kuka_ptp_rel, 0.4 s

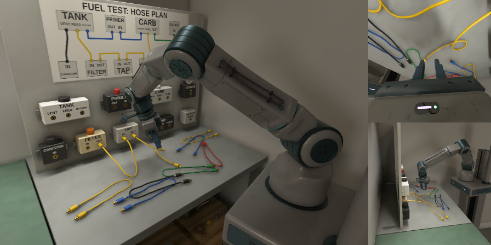R joints -43 54 -50 91 27 66 120, 565 53 100, -22 -26 -94, 75 -67 1, 25. Torso joints 599. Camera 2 610 509, 57 -73 -37, -78 -63 4

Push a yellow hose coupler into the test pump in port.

PTP_REL {A1 4.22, A2 3.46, A3 -1.06, A4 3.15, A5 8.87, A6 3.40, A7 16.12}
